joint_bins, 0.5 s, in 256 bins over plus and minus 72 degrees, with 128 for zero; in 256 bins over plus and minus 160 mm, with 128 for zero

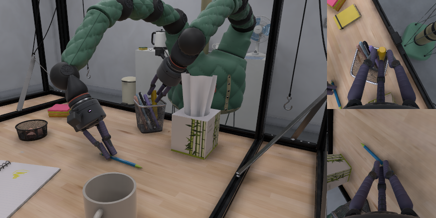R joints 45 61 3 53 31 54 98, 613 -532 18, 44 44 -78, 34 -89 -31, 10. L joints -39 91 -11 52 22 76 80, 403 -358 116, -57 -29 -77, -65 74 20, 29. Torso joints 202. Camera 1249 -557 348, -92 25 -31, 25 97 2

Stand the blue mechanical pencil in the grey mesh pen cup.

126 110 133 144 128 120 118 1 129 124 127 128 127 133 129 74 128
